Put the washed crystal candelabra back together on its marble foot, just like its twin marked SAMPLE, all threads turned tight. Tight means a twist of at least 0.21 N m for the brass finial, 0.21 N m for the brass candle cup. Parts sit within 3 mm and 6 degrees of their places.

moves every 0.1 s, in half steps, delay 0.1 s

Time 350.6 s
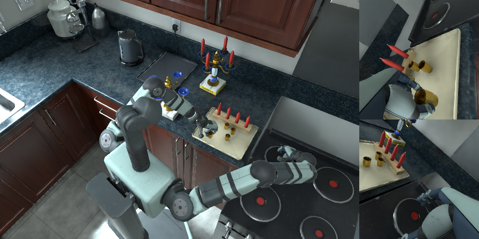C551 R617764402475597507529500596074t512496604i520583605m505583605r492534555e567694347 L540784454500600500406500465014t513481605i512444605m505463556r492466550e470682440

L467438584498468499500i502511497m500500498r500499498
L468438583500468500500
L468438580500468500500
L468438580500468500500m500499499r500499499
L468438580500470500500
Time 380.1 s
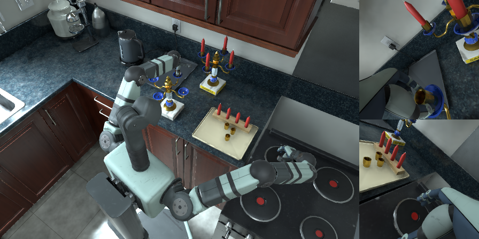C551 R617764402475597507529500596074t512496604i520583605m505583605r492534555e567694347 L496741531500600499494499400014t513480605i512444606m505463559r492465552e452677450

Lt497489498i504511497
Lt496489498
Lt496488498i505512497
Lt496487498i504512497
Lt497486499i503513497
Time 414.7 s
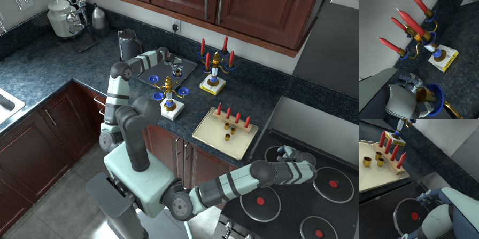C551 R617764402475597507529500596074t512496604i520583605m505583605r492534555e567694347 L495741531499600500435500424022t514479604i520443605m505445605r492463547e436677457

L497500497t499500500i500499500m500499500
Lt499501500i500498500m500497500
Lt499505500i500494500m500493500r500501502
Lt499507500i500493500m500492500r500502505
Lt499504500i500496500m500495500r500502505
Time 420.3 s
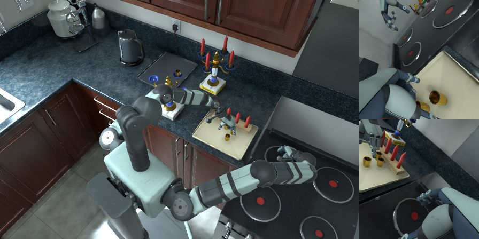C551 R617764402475597507529500596074t512496604i520583605m505583605r492534555e567693347 L563780453499600500408500540056t512506604i515414605m505462574r492466555e479701448

Lm500501496
hold
hold
hold
L497502497t500492501i500503501
L498504499t500488501i500507501
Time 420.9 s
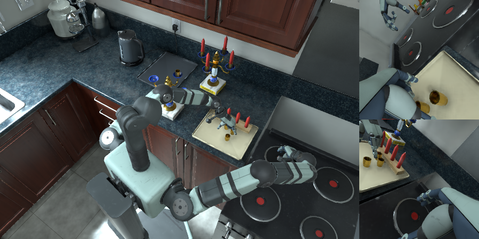C551 R617764402475597507529500596074t512496604i520583605m505583605r492534555e567693347 L563780453499600500408500540060t512510603i513411604m505464563r492466555e479701448

L500508497t500487501i500510501
L501510498t500488500i500510500
L503512497t500489500i500510500
L503512497t500494500i500510500
L501510496t500495500i500506500
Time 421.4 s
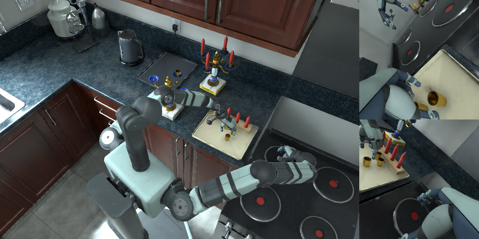C551 R617764402475597507529500596074t512496604i520583605m505583605r492534555e567693347 L564783453499600499408500540033t513491604i513427605m505464563r492466555e480703448

L501512496i500505500
L501512496t500496500i500503500m500500499
L501514498t500501500i500501500m500499500
L500520500t501500500i500502500
L498526499t500501500i499500500
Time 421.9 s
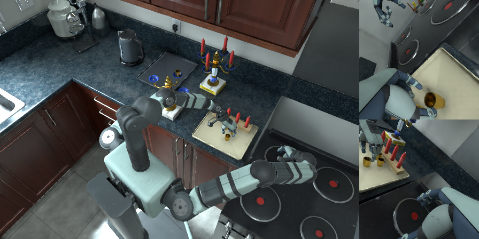C551 R617764402475597507529500596074t512496604i520583605m505583605r492534555e567693347 L565787452499600499408500540027t513488604i513433605m505463562r492466555e481706447

L497528497
L496526499
L496520499m500501500
L496512499
hold
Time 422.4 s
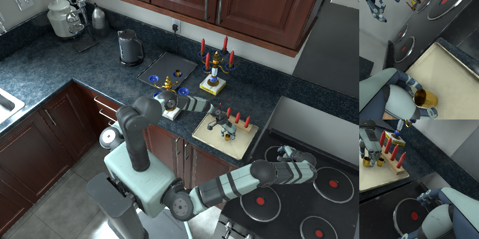C551 R617764402475597507529500596074t512496604i520583605m505583605r492534555e567693347 L565793452499600499408500540027t513488604i512433605m505463563r492466555e483711448

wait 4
L497498497
hold
hold
hold
L496498502t500497500i501504500
L497496503t500495500i501505500
Li500505500
Lt500496500i500505500
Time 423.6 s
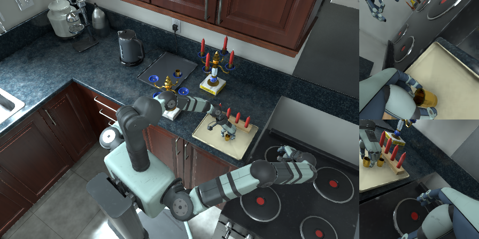C551 R617764402475597507529500596074t512496604i520583605m505583605r492534555e567693347 L565794452499600500408500540023t513486604i513436605m505464562r492466555e483711448

Lt500496500i500505500
Lt500496500i500505500
L496498499t500496500i500505500
Lt500501500i500505500
Lt500496499i500504499
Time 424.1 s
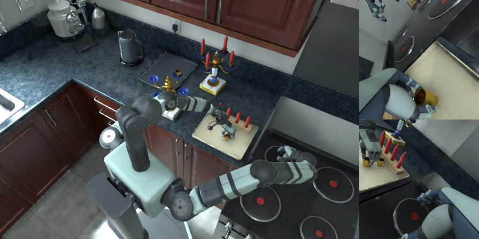C551 R617764402475597507529500596074t512496604i520583605m505583605r492534555e567693347 L565793452499600499408500540016t513481605i513442606m505464562r492466555e483711448

Lt501492498i501508498m500500498r500500498
Lt501487497i502510497m500500497
L496496499r500500497
L496488499t500487498i501511497m500500497
L494476501m500500497r500500498
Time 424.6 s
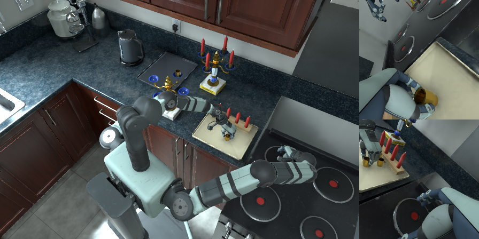C551 R617764402475597507529500596074t512496604i520583605m505583605r492534555e567693347 L565793452499600499408500540014t513480604i513444605m505464560r492466553e483711448

L488460505501498498500t500492499i500508498r500500498
L477444515501494498500t501495499i501505499m500500497r500500498
L457430530500486500500t501493498i501506498r500499498
L440424541499482502500t500492498i501508498m500499498e445432520
L432420548500478500500t500491498i501509498r500499498
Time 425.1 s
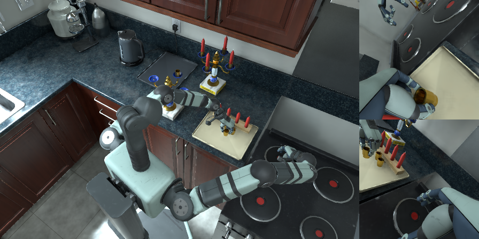C551 R617764402475597507529500596074t512496604i520583605m505583605r492534555e567693347 L561782456500600500406500535014t513480605i513443605m505464556r492466550e478700449

L432420548500478500500t500490498i501510498m500499498
L432420548500478500500t501489497i502511497
L435422548499478502500t501488498i502512497r500499499
L434420549499478502500
L432422548500478500500
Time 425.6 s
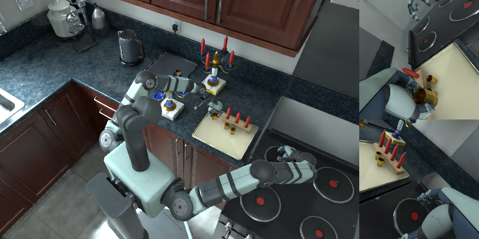C551 R617764402475597507529500596074t512496604i520583605m505583605r492534555e567693347 L544762468500600500401500516014t513480604i513444605m505462553r492465548e460682451

L432422548500478500500
L432420548500478500500
L432420548500478500500
L431426549499478502500
L430442551499478502500
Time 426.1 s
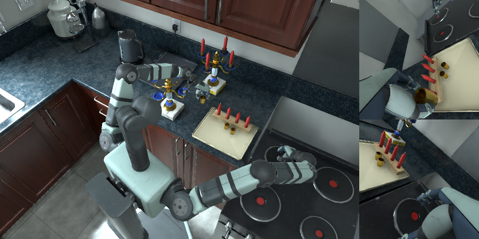C551 R617764402475597507529500596074t512496604i520583605m505583605r492534555e567694347 L527741481500600500400500495014t513480605i513444605m505462553r492464547e442671448

L424462554500478500500
L420484556500478500500
L424502554500482500500
L442506543500486500500
L463506526500492500500
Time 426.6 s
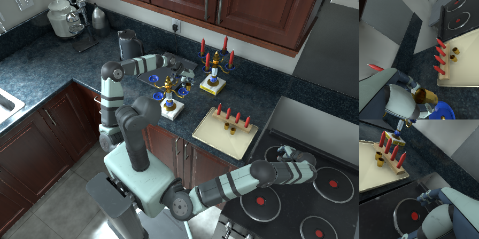C551 R617763402475597507529500596074t512496604i520583605m505583605r492534555e567694347 L508733496500600499403500476014t513480605i513444605m505462553r492464547e429668447

L481502510500496500500
L494498501
hold
L498498499502500501500
hold
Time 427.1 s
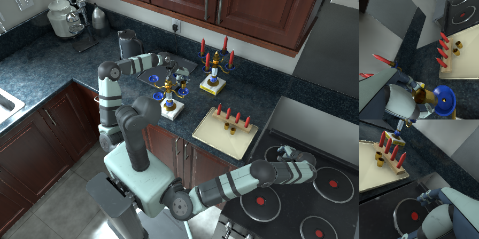C551 R617764402475597507529500596074t512496604i520583605m505583605r492534555e567694347 L504734499500600498404500472014t513480605i513444605m505462553r492464547e427668448

Lt500488497
L498502496
L498506493
L498506493
L498506493
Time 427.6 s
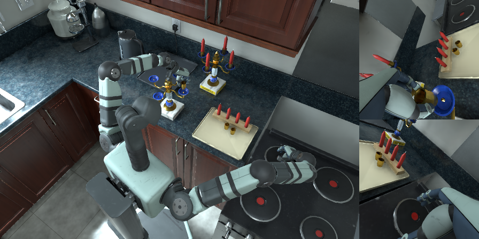C551 R617764402475597507529500596074t512496604i520583605m505583605r492534555e567694347 L504735499500600499404499472014t513480605i513444605m505462553r492464547e427668447

L498508493
L498508493
L498508493
L498508493
L498508493
